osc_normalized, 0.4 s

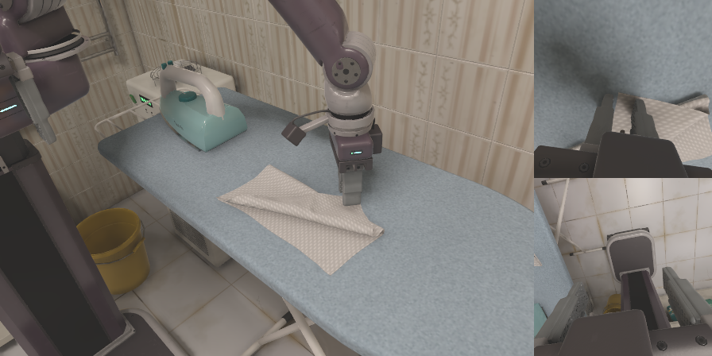R 347 27 1134, 0 0 -100, 0 -100 0, 94. L 488 438 895, 0 0 -100, 76 -65 0, 25. Camera 830 1 1336, -64 50 -59, 68 73 -11

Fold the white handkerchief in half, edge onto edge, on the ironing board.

[0.000, 0.000, 0.000, 0.000, 0.000, 0.000, -1.00, -0.001, 0.000, -0.017, 0.000, 0.000, 0.000, 0.47]
